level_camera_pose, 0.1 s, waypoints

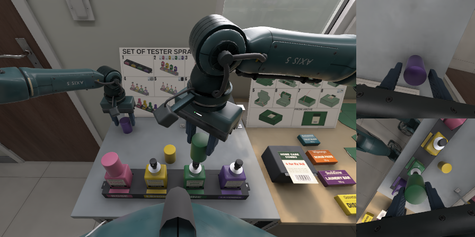R 50 283 209, 1 100 0, -76 1 65, 40. L -219 462 446, 0 100 0, -100 0 0, 57. Base. Head 0 45. Camera 510, 0 70 71, 100 0 0
R512571302501600500424501565040 L445616362500600500400500500057 B500500500 E500500

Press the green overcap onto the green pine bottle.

R512574301500600499424501565037 L445616362500600500400500501057 E503499
